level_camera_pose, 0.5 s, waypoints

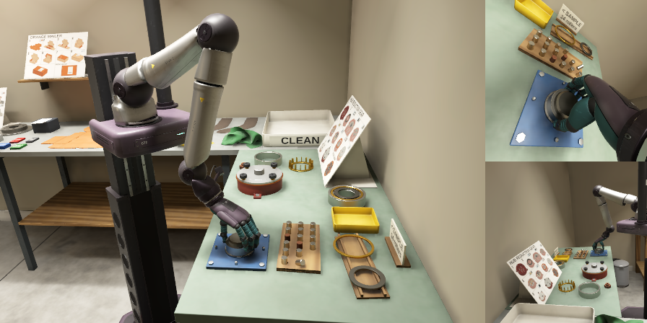R -42 575 854, 0 100 -1, 93 0 -37, 69, tips 15 5 125, 22 90 125, 4 90 125, -13 83 122, -28 86 109. Base. Camera 1461, -2 37 93, 100 6 0
R489644463500600499593500463069t500500500i500500500m500500500r500500500l500500500 B500500500

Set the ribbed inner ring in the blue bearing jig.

R489643463500600499593500463082t500491500i500508500m500508500r500511500l500509497 B499500500
